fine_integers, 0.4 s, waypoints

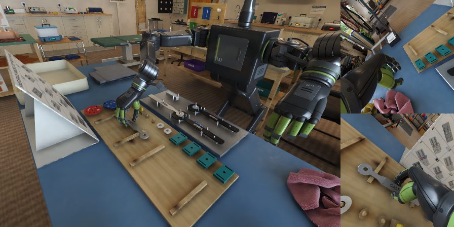R 632 -71 26, 3 -1 -100, 100 1 3, 22, tips 15 28 124, 24 64 126, 6 65 125, -10 40 61, -21 39 55. L 479 392 181, 0 1 -100, -100 -1 0, 24, tips 15 -27 125, 24 -67 125, 6 -67 125, -10 -40 66, -21 -39 60. Base. Camera 890 456 440, -57 -62 -55, -76 65 4
63213,-7077,2568,21902,22119,249,2187,1510,2765,12404,2412,6434,12586,621,6469,12501,-954,3994,6053,-2065,3940,5477,47890,39185,18060,-22263,22093,95,2419,1495,-2742,12474,2362,-6665,12539,604,-6656,12540,-979,-4018,6615,-2121,-3912,5970,0,0,0

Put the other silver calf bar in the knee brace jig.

63138,-7131,3671,21902,22120,247,745,1592,3685,12202,2316,5920,12454,571,6130,12340,-954,4094,5753,-2106,4067,5183,47916,39186,18044,-22266,22095,94,2427,1508,-2666,12445,2381,-6650,12462,603,-6686,12495,-986,-3952,6599,-2057,-3910,5934,-7,0,2
